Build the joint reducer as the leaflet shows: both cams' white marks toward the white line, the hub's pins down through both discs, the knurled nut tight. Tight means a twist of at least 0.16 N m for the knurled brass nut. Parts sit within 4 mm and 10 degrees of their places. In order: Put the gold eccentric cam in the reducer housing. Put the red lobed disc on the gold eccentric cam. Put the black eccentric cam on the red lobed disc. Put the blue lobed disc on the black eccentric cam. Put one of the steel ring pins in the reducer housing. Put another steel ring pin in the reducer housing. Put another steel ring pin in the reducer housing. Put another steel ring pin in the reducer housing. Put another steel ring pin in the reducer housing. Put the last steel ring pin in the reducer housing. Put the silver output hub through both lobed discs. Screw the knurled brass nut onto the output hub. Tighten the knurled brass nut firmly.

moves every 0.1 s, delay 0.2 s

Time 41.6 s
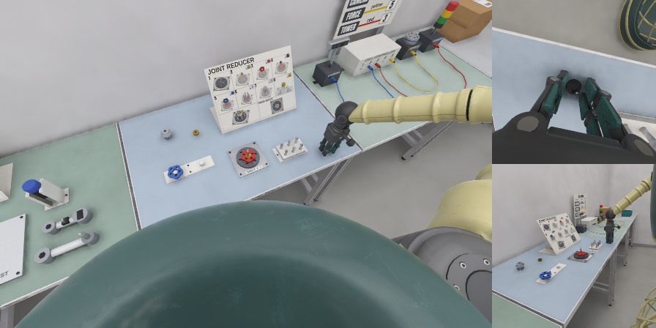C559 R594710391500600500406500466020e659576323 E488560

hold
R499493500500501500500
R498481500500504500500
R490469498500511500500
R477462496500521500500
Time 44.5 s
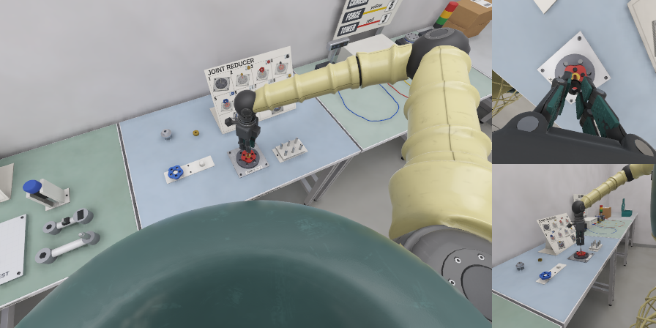C559 R501688380500600500550500586019e609580364 E488560

hold
hold
hold
R500500500
hold
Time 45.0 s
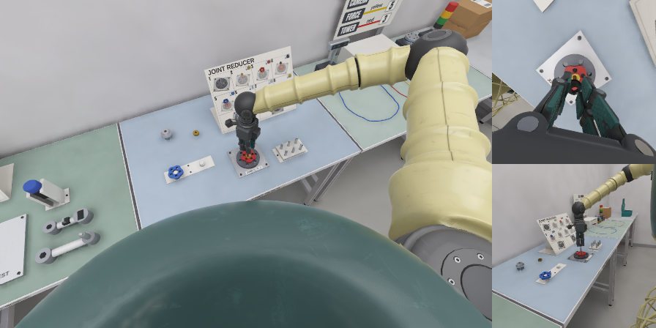C559 R502689380500600500550500586019e609580364 E488560

hold
R500500500
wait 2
R500501499
R500502499500499500500
R500504499
R500505500
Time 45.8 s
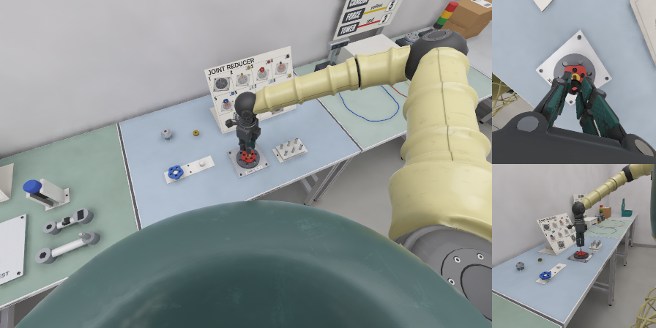C559 R502690380500600500550500586019e609580364 E488560

R499505500
R499505500
R500505500
R500505500
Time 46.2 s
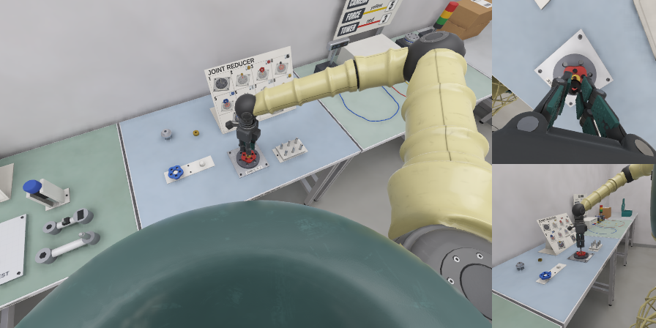C559 R502692380500600500550500587019e609581364 E488560

R500505500
R500504500
R500502500
R500502499
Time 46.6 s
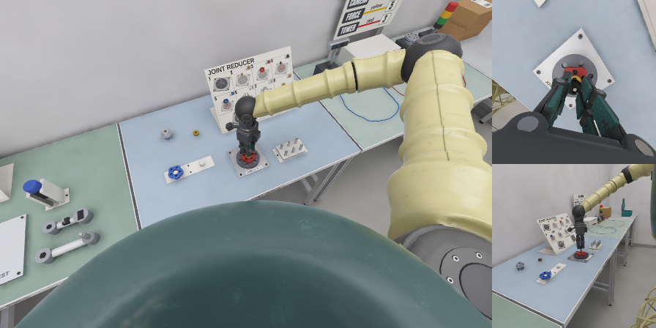C559 R502694380500600500550500587019e608582365 E488560

R500502499
R500503500
R499503500
hold
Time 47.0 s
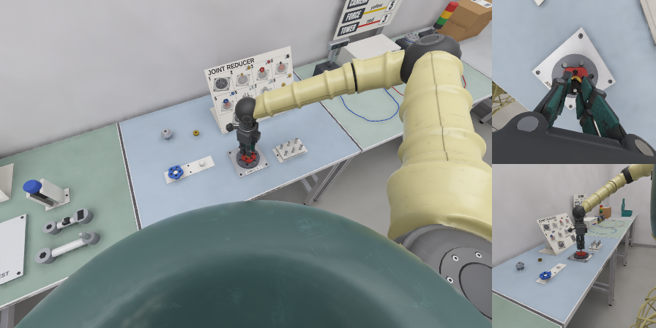C559 R502695380500600500550500587019e608583365 E488560

R500503500
R500504500
R500506499
R500506499
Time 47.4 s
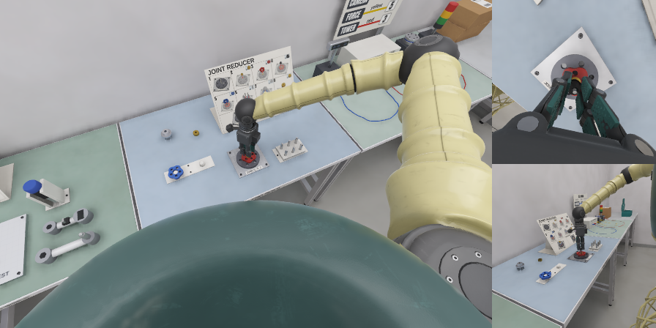C559 R502697380500600500550500587019e608583365 E488560

R500506500
R500505500
R500505500
R500505500
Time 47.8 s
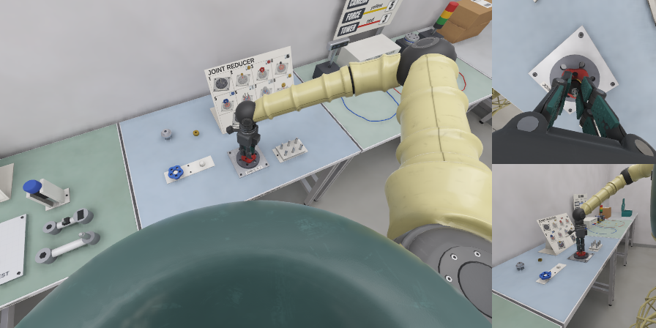C559 R502699380500600500550500587019e607585365 E488560

R500506500e499505500
R500506500e501507499
R500505499e499504500
R500504499e500502500
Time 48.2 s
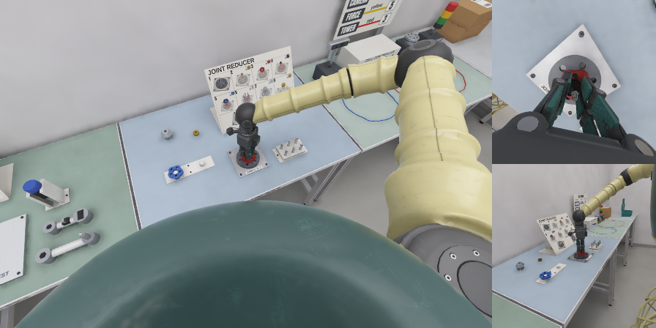C559 R502701380500600500550500587019e607586365 E488560

R500503500
hold
hold
R500500500500500500540
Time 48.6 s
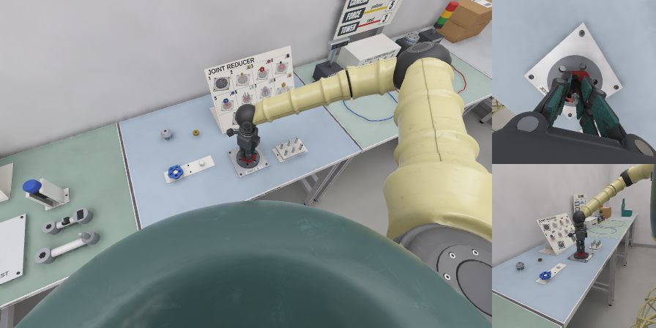C559 R502703380500600500550500587019e607587365 E488560

R500500500500500500540
R500500500500500500540
R499500500500500500540
R499500499500500500526
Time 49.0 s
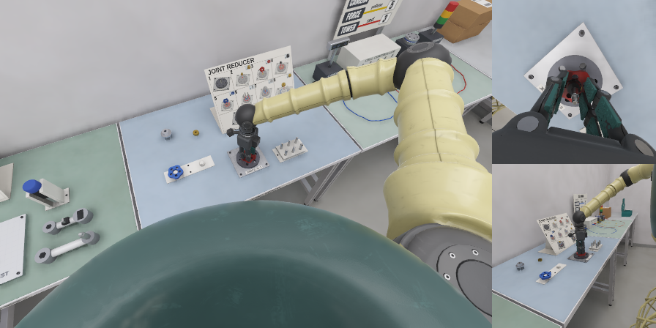C559 R502703380500600500550500587043e607587365 E488560

hold
hold
hold
R500498500
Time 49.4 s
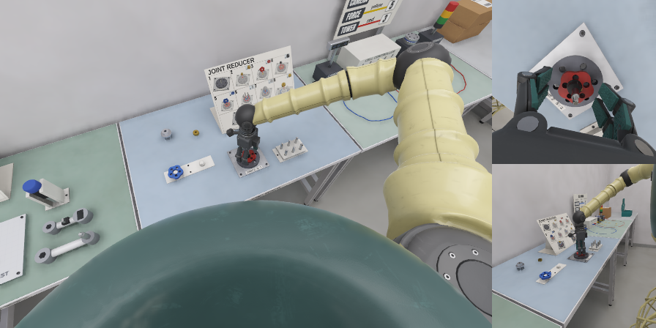C559 R502703380500600500550500587082e606587365 E488560

R500489500
R500480500
R499474500
R497473499500499500500
R487479497500495500500
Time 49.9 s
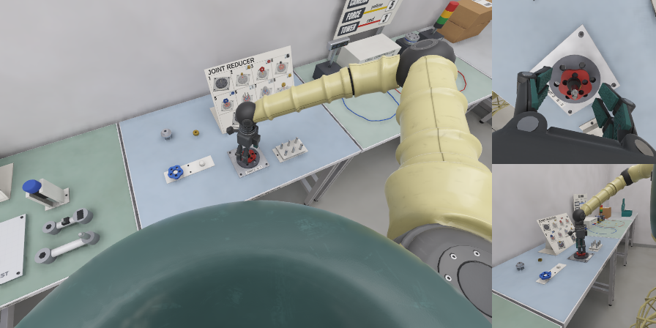C559 R502699380500600500550500587082e608585365 E488560

R476488494500490499500e480496509
R462494490500483499500e467500513
R452496488500477500500e457500516
R448496487500473500500e451500516
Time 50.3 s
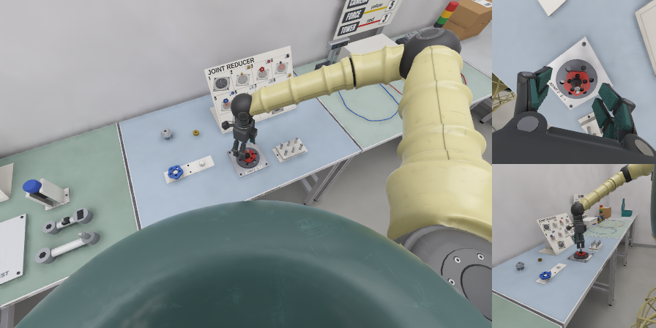C559 R497690379500600500543500590082e604580367 E488560

R449498488500471500500e451500514
R449499488500469500500e450500512
R449501487499468500500e450502509
R449501487499468500500e450502507
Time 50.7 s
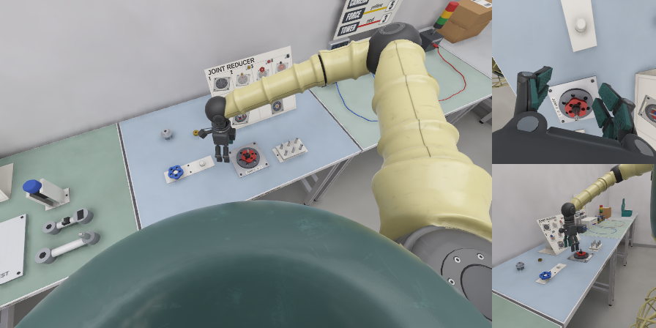C559 R476689373500600500506500600082e585580373 E488560

R449502487500468501500e448503505
R449503487500468501500e450503503
R449504487500469501500e449505500
R449506488500471501500e449509498
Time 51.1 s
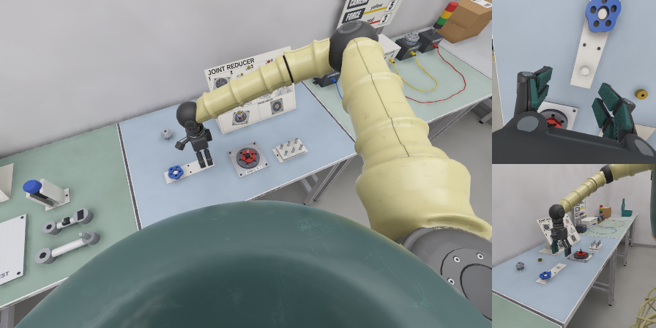C559 R454690368501600500459501591081e562581376 E488559

R451509488500474501500
R459512489501480500500
R468515492501485500500
R482518495500492501500
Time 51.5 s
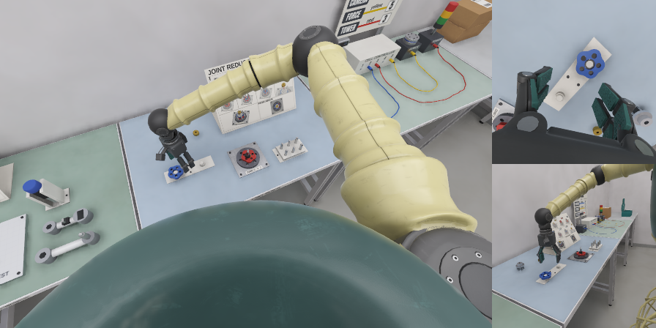C559 R432692362500600499424501565082e541584376 E488560

R495519499500497501500
R501514500
R501507500
hold
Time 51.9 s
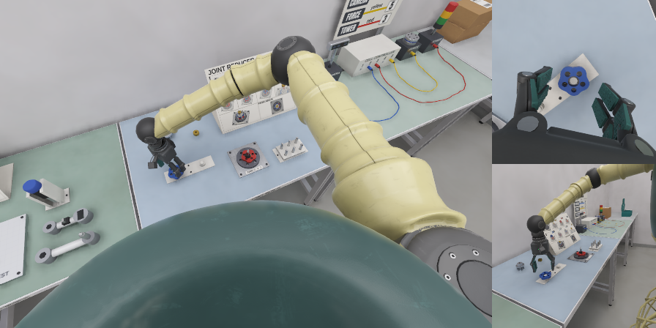C559 R424700360501600500415501553082e531589374 E488560

hold
hold
hold
hold
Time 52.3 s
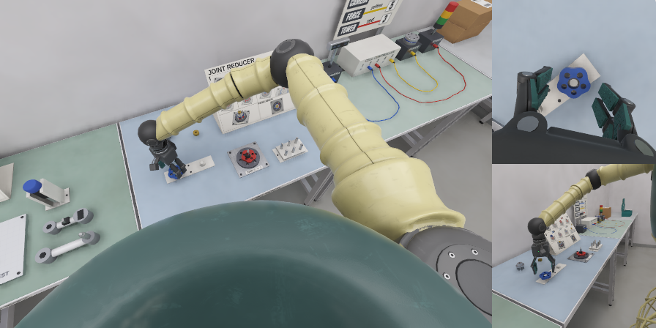C559 R424702360500600500415500553082e530590374 E488560

R499506499
R499512499
R500514500
R500513501
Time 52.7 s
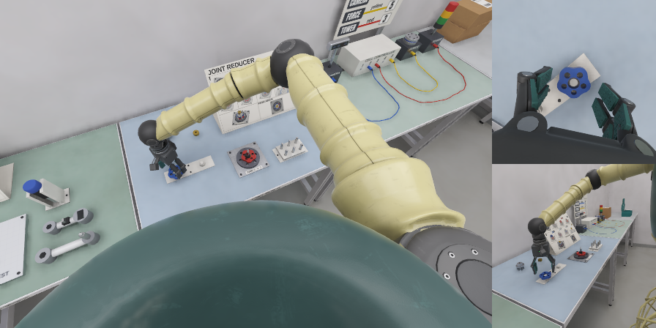C559 R423702360500600500415500553082e530591373 E488560

R500509500
R500505499
hold
R500501500
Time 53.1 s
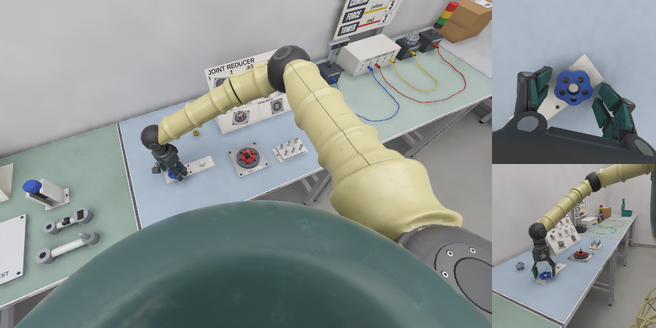C559 R423708360500600500415500553082e529594373 E488560

hold
hold
R500499500500500500472
hold
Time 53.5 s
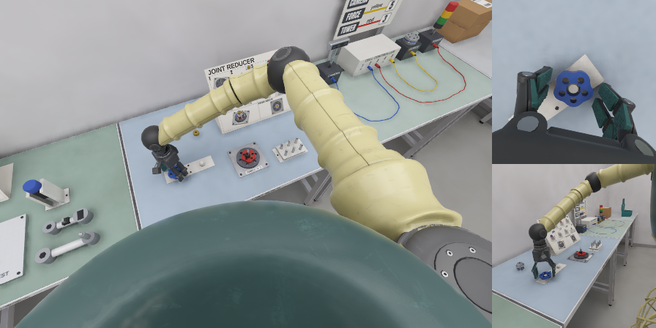C559 R423708360500600500415500553082e529595373 E488560

R500500500
hold
R500499500
R501490500
R504479501500499500500e510489503
